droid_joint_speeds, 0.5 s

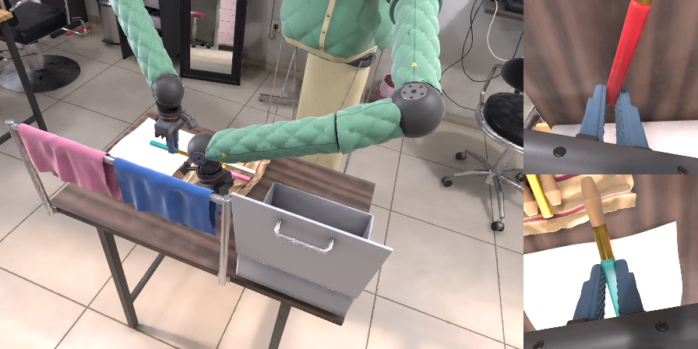R joints 93 34 -124 105 83 -58 -34, 715 -132 856, 0 0 -100, 96 28 0, 13. L joints 79 29 -107 90 72 -80 -28, 795 132 818, 2 26 -97, -100 8 0, 12. Torso joints 781. Camera 1330 587 1653, -62 -38 -69, -60 80 10

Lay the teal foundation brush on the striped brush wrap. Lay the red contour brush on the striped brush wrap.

[-0.02, -0.14, -0.01, 0.22, -0.16, -0.02, 0.41, 0.92, 0.03, 0.03, 0.01, 0.06, 0.02, -0.03, 0.01, 0.92, -0.005]
